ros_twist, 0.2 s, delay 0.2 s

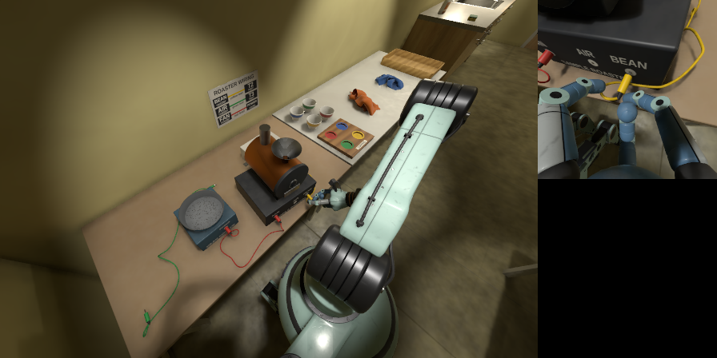R 181 -265 38, 73 31 -61, -9 -84 -53, 27, tips 0 -42 142, 0 1 142, 18 -10 95. Base. Camera 25 161 772, 42 -40 -82, -68 -73 0

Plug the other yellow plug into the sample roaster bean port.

twist: {linear: {x: -0.003, y: 0.001, z: -0.001}, angular: {x: 0.00, y: 0.00, z: 0.00}}
gripper: {position: 0.026}
thumb: {thumb_x: 0.000, thumb_y: 0.000, thumb_z: 0.000}
index: {index_x: 0.001, index_y: -0.005, index_z: 0.000}
middle: {middle_x: 0.000, middle_y: 0.000, middle_z: 0.000}
cmd_vel: {linear: {x: 0.000, y: 0.000}, angular: {z: 0.00}}
